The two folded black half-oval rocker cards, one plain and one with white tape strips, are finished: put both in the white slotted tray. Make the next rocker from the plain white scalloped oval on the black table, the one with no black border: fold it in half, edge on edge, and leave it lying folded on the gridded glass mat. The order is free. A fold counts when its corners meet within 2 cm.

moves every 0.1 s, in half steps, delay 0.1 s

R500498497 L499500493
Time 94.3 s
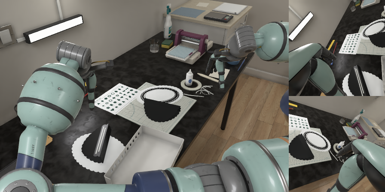C537 R563619439500600500481500598096t515488623i521606624m504606625r487607622e650585419 L455613404500600499518499402096t515512623i521394624m504394625r487393622e445599304

R500498497 L498500491
L494504489499496498500
L489512486499492496500
L483520486498488494500
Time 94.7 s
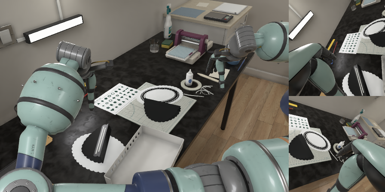C537 R563619440500600500481500598096t515488623i521606624m504606625r487607622e650585419 L454613404501600498519498402096t515512623i521394624m504394625r487393622e445598304

L478530482495482491500
L473540480494476489500e503488497
L472548482494474489500e509468485
L471552480491470489500e507472489
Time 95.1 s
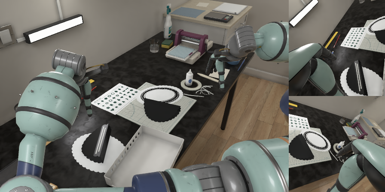C537 R563619440500600500481500598096t515488623i521606624m504606625r487607622e650585419 L450620403508600496533493406096t515512623i521394624m504394625r487393622e444604305

L473560480490468488500e498504507
L476570486490466488500e489540525
L477574491490464488500e485560538
L483576496490464488500e482576551
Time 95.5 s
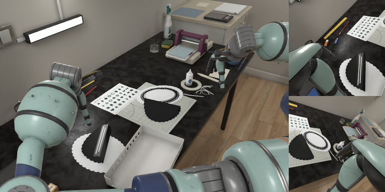C537 R563619439500600500481500598096t515488623i521606624m504606625r487607622e650585419 L445633402519598492554483417096t515512623i521394624m504394625r487393622e445602302

L491576502490464490500e483592561
L500574510489464493500e484604572
Re498508504 L506572516488462495500e489602581
L509568521487464497500e495590585
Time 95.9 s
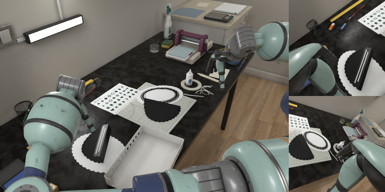C537 R563619439500600500481500598096t515488623i521606624m504606625r487607622e650585419 L444648404528595491572472437096t515512623i521394624m504394625r487393622e443611308

L516560529490466503500e500574588
L520552530491468508500e504558587
L521542529493470511500e508544582
L521536532495470512500e509530580
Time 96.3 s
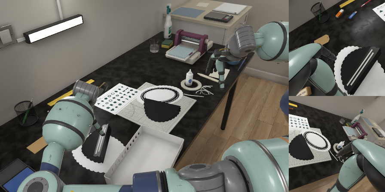C537 R563619440500600500481500598096t515488623i521606624m504606625r487607622e650585419 L447660411528595491586470459096t515512623i521394624m504394625r487393622e442623320

L518524532497474515500e512520581
L518516532498476517500e514516577
L519510529501478517500e516514573
L514504527502480519500e515504565
